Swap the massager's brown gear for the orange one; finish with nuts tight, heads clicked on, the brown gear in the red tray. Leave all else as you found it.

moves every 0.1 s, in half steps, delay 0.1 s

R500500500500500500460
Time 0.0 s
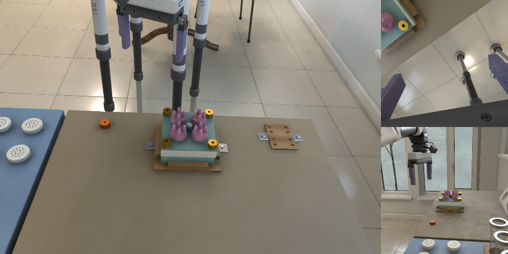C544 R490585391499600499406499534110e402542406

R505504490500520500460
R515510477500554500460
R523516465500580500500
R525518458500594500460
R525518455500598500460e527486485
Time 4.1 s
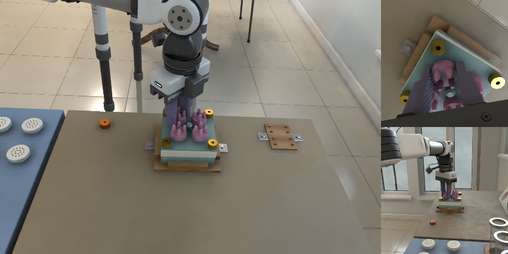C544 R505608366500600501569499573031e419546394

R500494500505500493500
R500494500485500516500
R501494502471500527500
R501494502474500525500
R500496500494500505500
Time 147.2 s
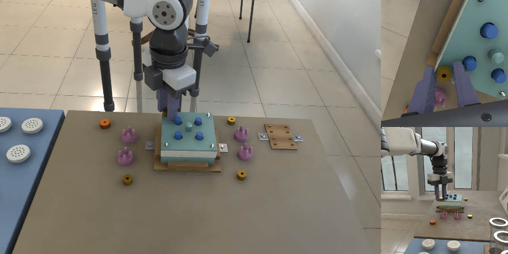C544 R499609371500600500554500416024e413541399

R500500500501550502500
R500500500500522500500
hold
hold
hold
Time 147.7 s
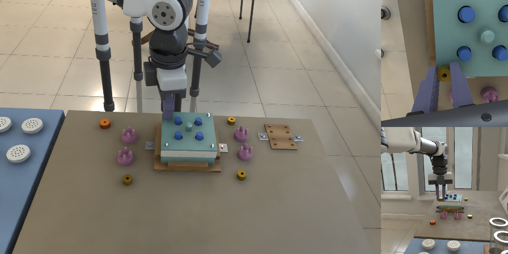C544 R499609371500600500524500403016e413538400

hold
R500500500500450500500
R500500500500402500500e492534491
R500500500500378500500
R500500500499378498500
R500500500499376498500
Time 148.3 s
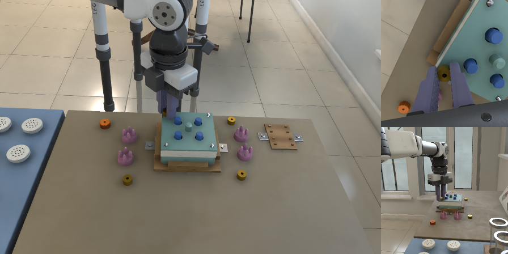C544 R499609371500600500579500438016e413543398

R500500500499376498500
R500500500499376498500
R500500500499376498500
R500500500499376498500
R500500500499376498500
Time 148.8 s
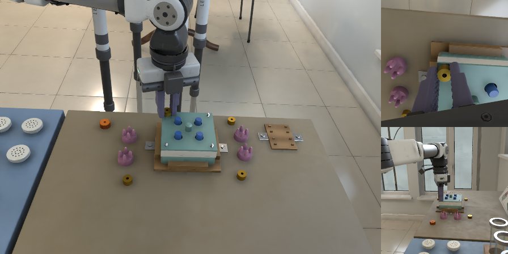C544 R499609371499600500590500543016e412550397

R500500500499376498500e496532495
R500500500499378498500
R500500500500378500500
R500500500500376500500
R500500500499376498500
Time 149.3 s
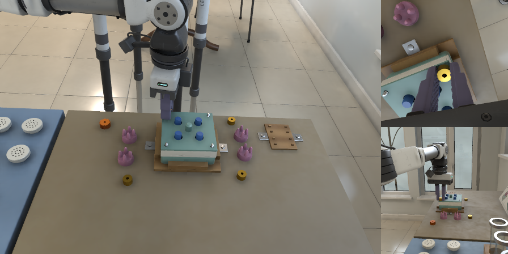C544 R499609371500600500503500600016e412557395

R500500500499376498500
R500500500499376498500
R500500500500376500500
R500500500500376500500e500522497
R500500500499376498500
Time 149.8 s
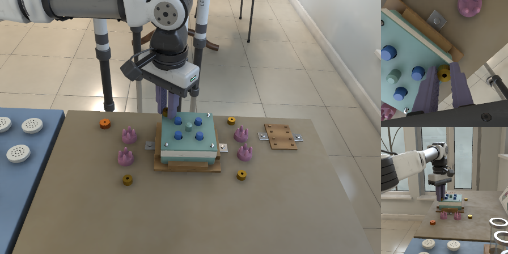C544 R499609371500600500412500547016e412561395

R500500500499376498500
R500500500499376498500
R500500500500376500500e497482503
R500500500500382500510
R500500500500414500508
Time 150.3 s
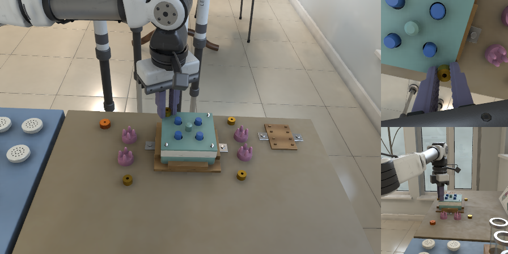C544 R499609371500600500418500442016e412563394

R500500500502450499500
R500500500500478500500
R500500500500494500500
R500500500
hold
hold
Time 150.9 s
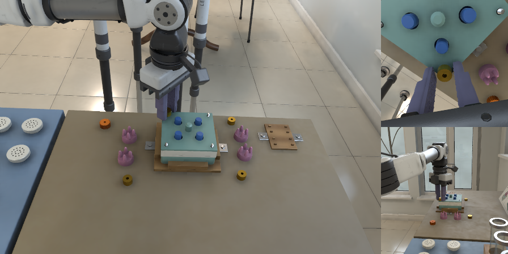C544 R499609371500600500442500419024e412563394

hold
R500500500500550500500
R500500500500598500500
R500500500500622500500
R500500500500624500500
R500500500501624502500
